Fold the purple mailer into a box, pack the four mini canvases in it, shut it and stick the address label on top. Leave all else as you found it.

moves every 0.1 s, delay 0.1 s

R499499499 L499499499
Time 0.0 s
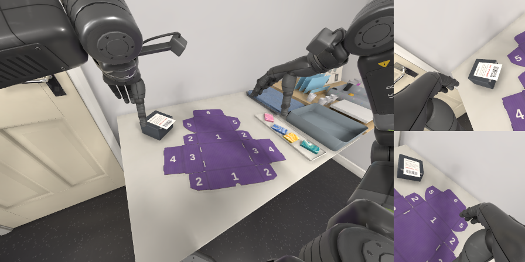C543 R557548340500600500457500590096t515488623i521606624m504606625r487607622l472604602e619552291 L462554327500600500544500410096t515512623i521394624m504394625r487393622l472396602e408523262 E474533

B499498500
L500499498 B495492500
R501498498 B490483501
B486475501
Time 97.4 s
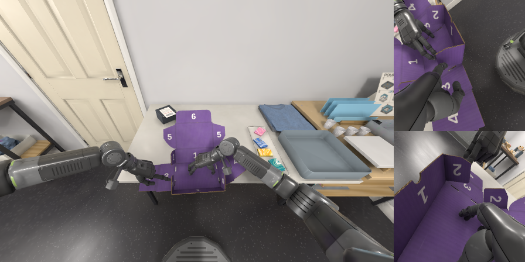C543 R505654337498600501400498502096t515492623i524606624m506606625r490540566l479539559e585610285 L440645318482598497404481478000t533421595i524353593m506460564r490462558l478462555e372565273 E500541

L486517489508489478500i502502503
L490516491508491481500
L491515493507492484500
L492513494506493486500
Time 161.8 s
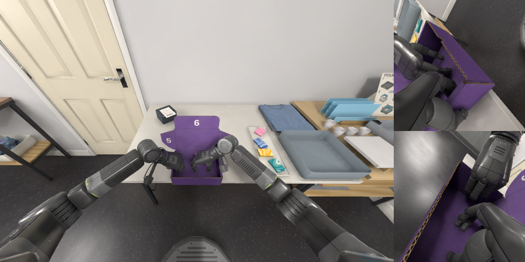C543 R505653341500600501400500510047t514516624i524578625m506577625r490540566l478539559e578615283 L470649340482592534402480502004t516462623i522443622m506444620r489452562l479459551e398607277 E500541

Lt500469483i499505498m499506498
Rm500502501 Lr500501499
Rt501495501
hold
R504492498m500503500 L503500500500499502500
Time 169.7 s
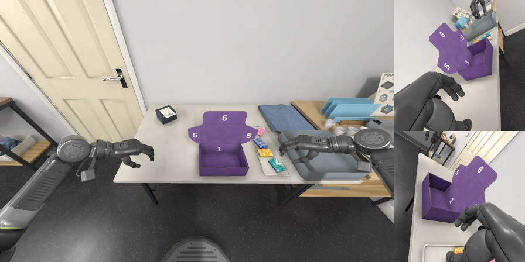C543 R597615334477596513416474548047t515516624i524577625m506578625r490540566l478539559e626593245 L442614326523596513417526452042t515482624i524425626m506425626r490460566l478461560e376601246 E500541

L444496479e490489463
L444495479e496495468
L444495479
L447496480
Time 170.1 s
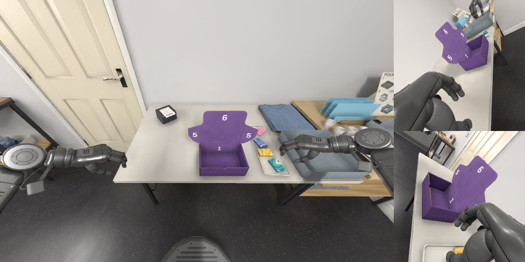C543 R597615334477596513416474548047t515516624i524577625m506578625r490540566l478539559e626593245 L418611317523596514417526452042t515482624i524425626m506425626r490460566l478461560e372596230 E500541

L466498487
L487500496
hold
hold
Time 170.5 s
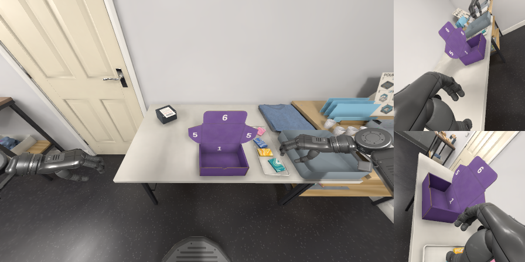C543 R597615334477596513416474548047t515516624i524577625m506578625r490540566l478539559e626593245 L404610311523596514417527452042t515482624i524425626m506425626r490460566l478461560e373597224 E500541

hold
hold
L499500499
L498499499
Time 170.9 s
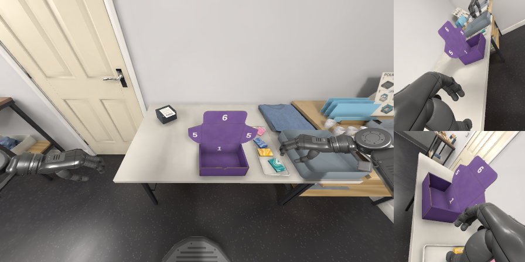C543 R597615334477597513416474548047t515516624i524577625m506578625r490540566l478539559e626593245 L404610311522597513416526452042t515482624i524425626m506425626r490460566l478461560e372597225 E500541

hold
hold
hold
B501498500
B502492502
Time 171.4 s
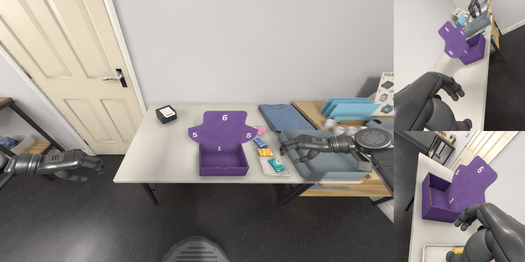C543 R597615334477597513416474548047t515516624i524577625m506578625r490540566l478539559e626593245 L403610311522597513416526452042t515482624i524425626m506425626r490460566l478461560e372597224 E500541

B504483505
B506474508
B508465510
B509458512
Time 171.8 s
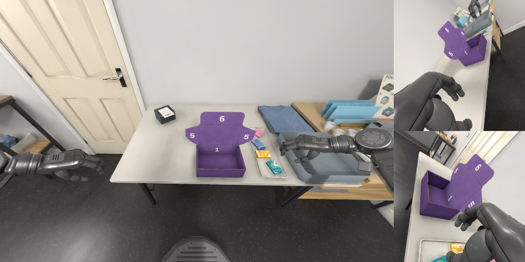C543 R598615334478597513416474548047t515516624i524577625m506578625r490540566l478539559e625593244 L404610311523597513416526452042t515482624i524425626m506425626r490460566l478461560e372597225 E500541

B511451514
B512446516
B514441517
L501500501 B515438518
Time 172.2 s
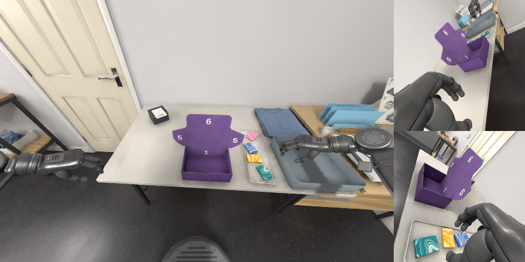C543 R598615334477597513416474548047t515516624i524577625m506578625r490540566l478539559e623593243 L403610311523597513416526452042t515482624i524425626m506425626r490460566l478461560e370597225 E500541

B515436518
B515435519
B515434519
B515437519
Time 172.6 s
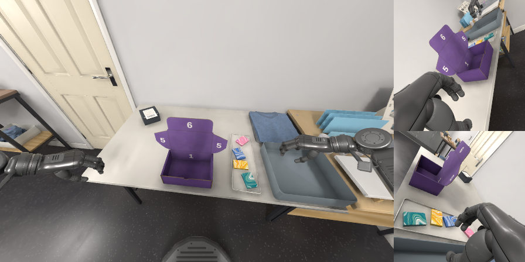C543 R597615334477596513416474548047t515516624i524577625m506578625r490540566l478539559e622593243 L403610311522597513416526452042t515482624i524425626m506425626r490460566l478461560e369597225 E500541

B514439518
B513443517
B512447515
B511454513
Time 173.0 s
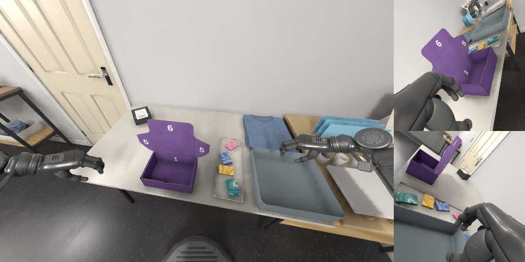C543 R597615334477596513416474548047t515516624i524577625m506578625r490540566l478539559e622593243 L403610311522597513416526452042t515482624i524425626m506425626r490460566l478461560e369597224 E500541

B509461511
B507469509
B505478507
B504485504
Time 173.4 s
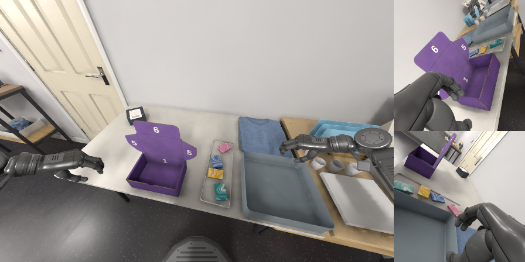C543 R596615334477596513416474548047t515516624i524577625m506578625r490540566l478539559e623593244 L402610310522597513416526452042t515482624i524425626m506425626r490460566l478461560e370597224 E500541

hold
hold
hold
hold
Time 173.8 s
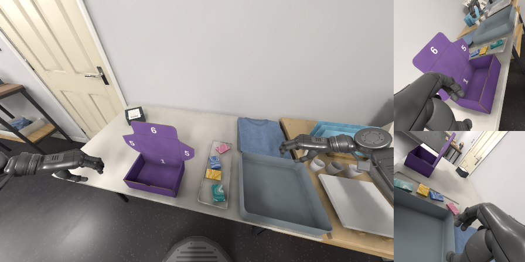C543 R597615334477597513416474548047t515516624i524577625m506578625r490540566l478539559e625593245 L403610310522597513416526451042t515482624i524425626m506425626r490460566l478461560e372597224 E500541

hold
hold
hold
hold
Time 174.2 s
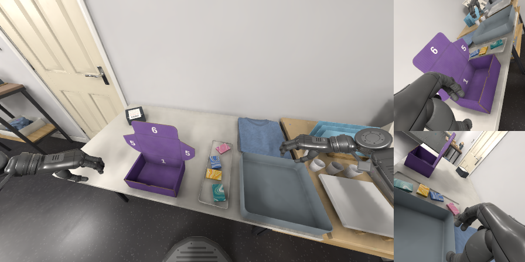C543 R597615334477596513416474548047t515516624i524577625m506578625r490540566l478539559e626593245 L403610311522597513416526452042t515482624i524425626m506425626r490460566l478461560e372597224 E500541

hold
R475505494499495498500t500497500i500503500m500503500
R451511487499490496500t500491500i500509500m500509500
R440514484499488494500i500509500
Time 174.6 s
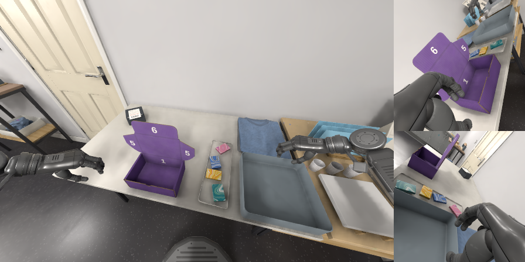C543 R590617332479597511414476544050t515515624i524579625m506579625r490540566l478539559e625593245 L403610311522597513416526452042t515482624i524425626m506425626r490460566l478461560e372597224 E500541

R440513485499488494500
R440513485499487495500
R442513485499488496500
R442514485498488495500
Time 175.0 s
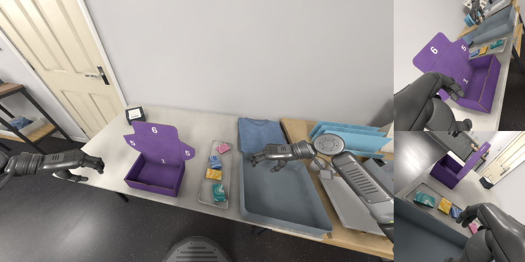C543 R565623325486599506405484528065t515507624i524587625m506587625r490540566l478539559e622598248 L403610311522597513416526452042t515482624i524425626m506425626r490460566l478461560e373597224 E500541

R442514484498488495500
R442513484499488495500
R442513484499488496500
R441513485498488496500
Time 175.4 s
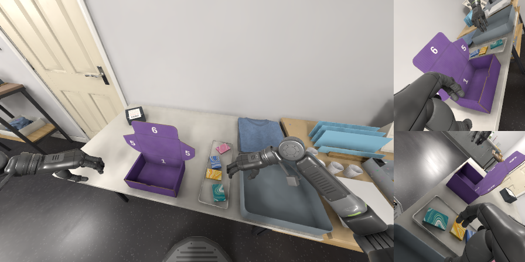C543 R540629318493600502401493511065t515507624i524587625m506587625r490540566l478539559e614605258 L403610311522597513416526452042t515482624i524425626m506425626r490460566l478461560e373597224 E500541

R446512486499489496500
R466507491500493497500
R488502496500497499500
hold
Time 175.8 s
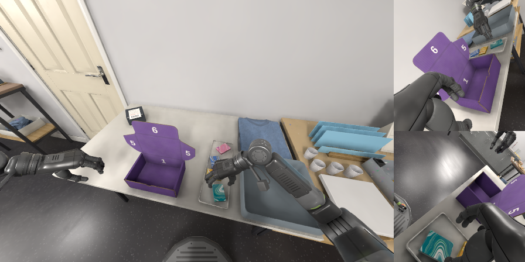C543 R522633312498600500400498498065t515507624i524587625m506587625r490540566l478539559e601612268 L403611310522597513416526452042t515482624i524425626m506425626r490460566l478461560e373597224 E500541

hold
R502500501
hold
R501500501
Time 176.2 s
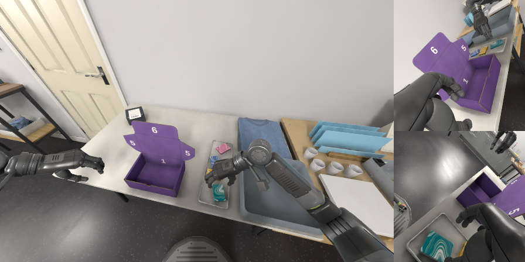C543 R522633312498600500400498497065t515507624i524587625m506587625r490540566l478539559e601612268 L403610311522597513416526452042t515482624i524425626m506425626r490460566l478461560e373597224 E500541

R502500502
hold
R502500501
hold
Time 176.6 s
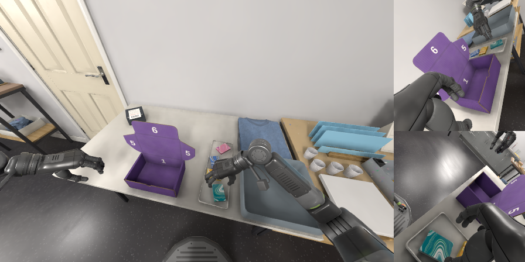C543 R522634313498600500400498497065t515507624i524587625m506587625r490540566l478539559e601612268 L403610311522597513416526452042t515482624i524425626m506425626r490460566l478461560e373597224 E500541

hold
R502521500500498500500t500501500i500499500m500499500
R502542500500496500500
R502543499
R501531500i500499500
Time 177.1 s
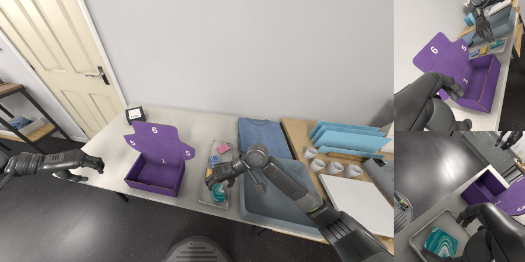C543 R523642313498600500400498495064t515508624i524586625m506586625r490540566l478539559e601614265 L403610311522597513416526452042t515482624i524425626m506425626r490460566l478461560e373597224 E500541

R500518500
R499507500
R500505500
R501507501
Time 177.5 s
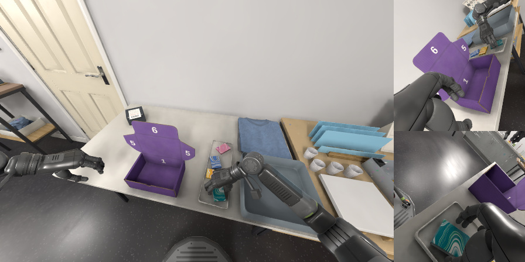C543 R523651313498600500400498494063t515508624i524585625m506586625r490540566l478539559e600616263 L403610311522597513416526452042t515482624i524425626m506425626r490460566l478461560e373597224 E500541

R501505500
R501503500
hold
Rt500501501
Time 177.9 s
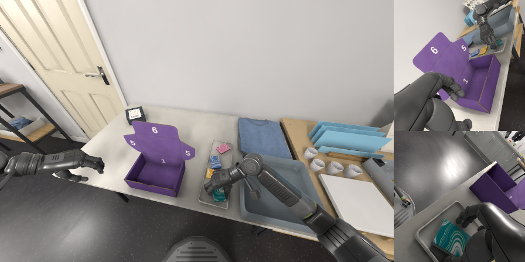C543 R522653313498600500400498494063t515507624i524585625m506586625r490540566l478539559e600616263 L403610311522597513416526452042t515482624i524425626m506425626r490460566l478461560e373597224 E500541

Rt500504500i500497500m500497500
Rt500506500i500495500m500495500
Rt500505500i500495500m500495500
Rt500506500i500495500m500495500
Ri500495500m500495500
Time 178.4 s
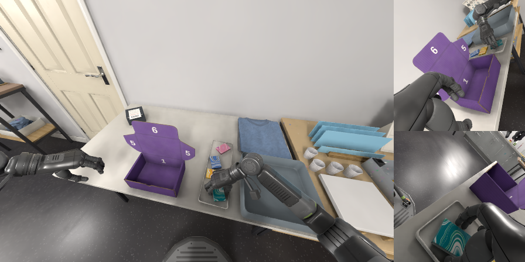C543 R523653313499600501400499494058t515508624i524581625m506581625r490540566l478539559e600616263 L403610311522597513416526452042t515482624i524425626m506425626r490460566l478461560e373597224 E500541

Ri500495500m500495500
Ri500495500m500495500
Rt500506500i500495500m500495500
Rt500506500i500495500m500495500
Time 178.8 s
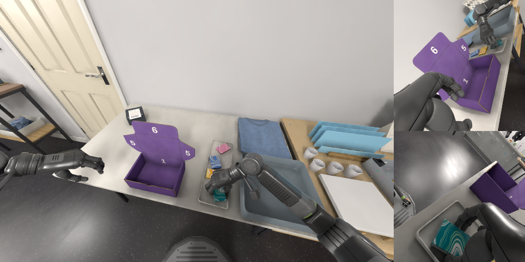C543 R523653313499600501400499494050t515510624i524575625m506576625r490540566l478539559e600616263 L403610311522597513416526452042t515482624i524425626m506425626r490460566l478461560e373597224 E500541

Rt500501500i500501500m500495500
Rt500503500i500499500m500499500
Rt500509500i499497499m500498499r500500499l501500499
Rt500515499i499494499m500496498r500500497l501500497
Rt501516499i499494499m500495498
Rt501516499i500494499m500494499r500500497
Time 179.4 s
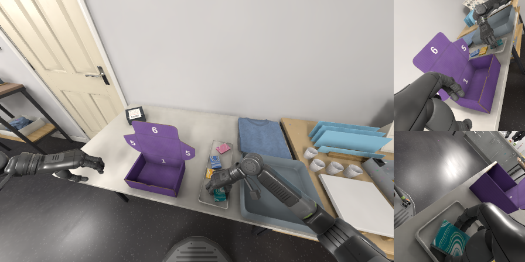C543 R523653313499600501400499494048t515510624i523573625m506573625r490540565l479539558e600616263 L403610311522597513416526452042t515482624i524425626m506425626r490460566l478461560e373597224 E500541

Rm500494499r500500497l500500498
Rl500500498
Ri499494499r500500497l501501498
Rr500500497l501501498
R500499500
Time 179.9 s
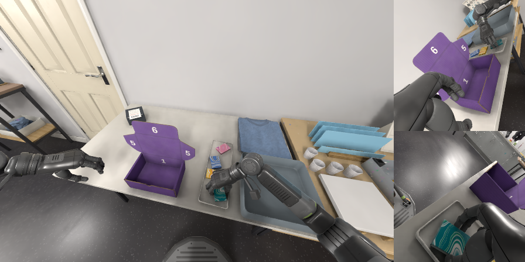C543 R523653313499600501400499494047t515511624i524572625m506573625r490540561l479540555e600616263 L403610311522597513416526452042t515482624i524425626m506425626r490460566l478461560e373597224 E500541

R499483501r500501497l500500498
R495464502e497496512
R479460505500502501500
R460467508500505501500r499501499l500501499
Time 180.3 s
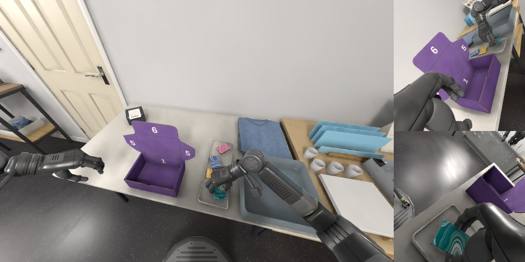C543 R521646313498600500400498494046t515512624i524573625m506573625r491541558l479540552e599615265 L403610310522597513416526452042t515482624i524425626m506425626r490460566l478461560e373597224 E500541

R448474510500507500500
R444477511499508500500
R444479511500508500500r500501499l500501499
R443481511500507500500
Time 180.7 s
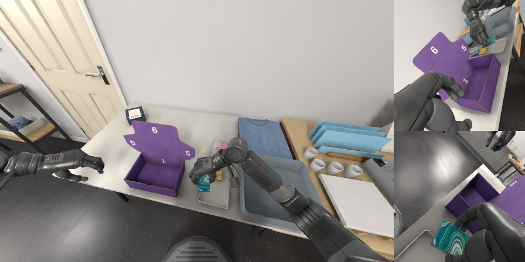C543 R501634317498600500400498503046t515512624i524573625m506573625r490541557l479541551e584616278 L403610310522597513416526452042t515482624i524425626m506425626r490460566l478461560e373597224 E500541

R443483511500507501500e455490528
R443486511501508501500e456486525
R443491511501508500500e453487519
R441495511500508501500
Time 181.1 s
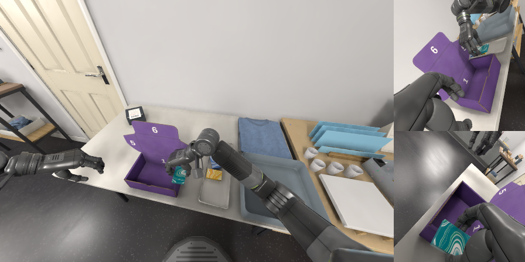C543 R477627321498600500401498514046t515512624i524573625m506573625r490542556l478542551e564613290 L404610310522597513416526452042t515482624i524425626m506425626r490460566l478461560e373597224 E500541

R440499510500508501500e453482514
R441503510501508501500e462471520
R450512510501507501500e471469519
R462523508501505501500e478475513
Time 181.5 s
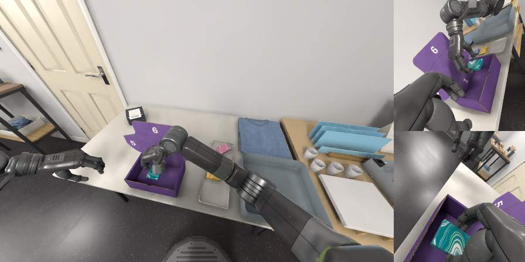C543 R451626326498600500403499525046t515512624i524573625m506573625r490542556l478542551e545604297 L404611311522597513416526452042t515482624i524425626m506425626r490460566l478461560e373597224 E500541

R480533505e491484509
R494541502500501501500e501490507
R502543501500501501500e504495504
R503541501e501498501
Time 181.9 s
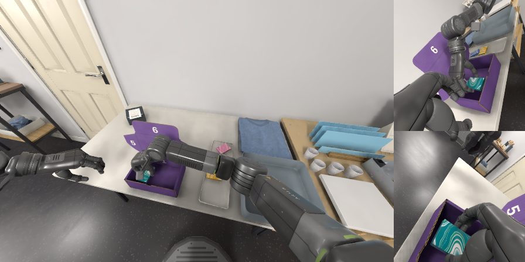C543 R440639328499600501405498530046t515512624i524573625m506573625r490542556l478542551e540596302 L404610310522597513416526452042t515482624i524425626m506425626r490460566l478461560e374597224 E500541

R502530500e498499500
R502519499e498500500
R501508499e498500500
hold
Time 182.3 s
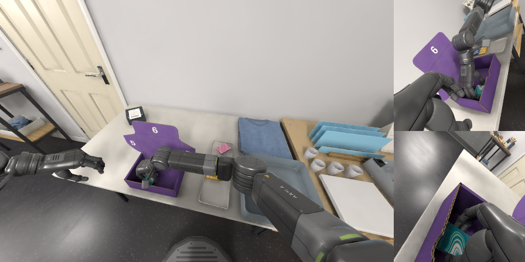C543 R440653328498600501405498530046t515512624i524573625m506573625r490542556l478542551e540595302 L404610310522597513416526452042t515482624i524425626m506425626r490460566l478461560e373597224 E500541

hold
hold
Rt500508499i500497499m500497499
Rt500501500i500499500m500499500
Rt500499500i500501500m500501500
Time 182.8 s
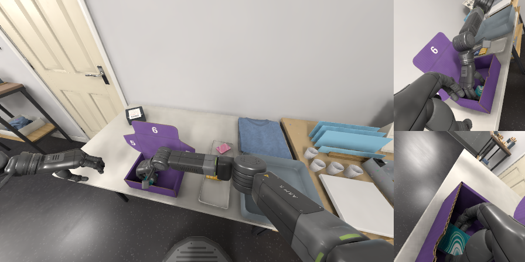C543 R440653328498600501405498530047t515511624i524573625m506573625r490542556l478542551e539595302 L404610310522597513416526452042t515482624i524425626m506425626r490460566l478461560e373597224 E500541

Rt500498500i500502500m500502500
Rt500498500i500502500m500502500
Rt500497500i500503500m500503500
Rt500492500i500511500m500511500r500500503l500499503
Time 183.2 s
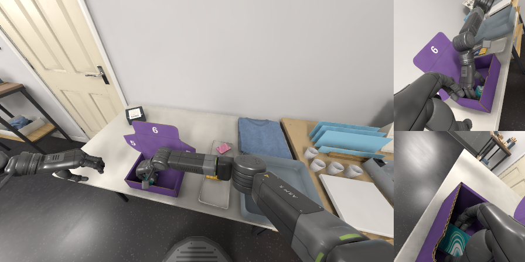C543 R440653328498600501405498530051t515509624i524575625m506576626r490542556l478542551e539595302 L404610310522597513416526452042t515482624i524425626m506425626r490460566l478461560e373597224 E500541

Rt500491500i500511500m500511500r500499503
Rt500491500r500498507l501498506
Rl500499503
R502501500m500504499l501498503
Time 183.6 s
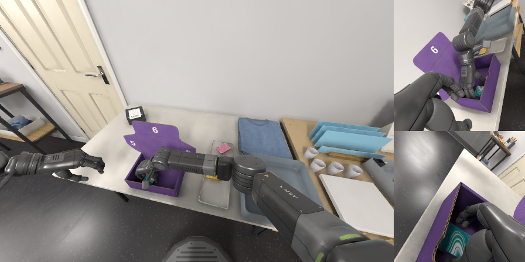C543 R440653328498600501405498530067t515503624i524586625m506584626r490540561l479540555e539595302 L404610310522597513416526452042t515482624i524425626m506425626r490460566l478461560e373597224 E500541

Rt501496500m500504499r500500502l501499503
Rt501504500m500502500r500500503l501499503
Rt501505500i500498500m500499500r500500502l500500502
R502495500t500511500i500495500m500496499r500501499l500501499
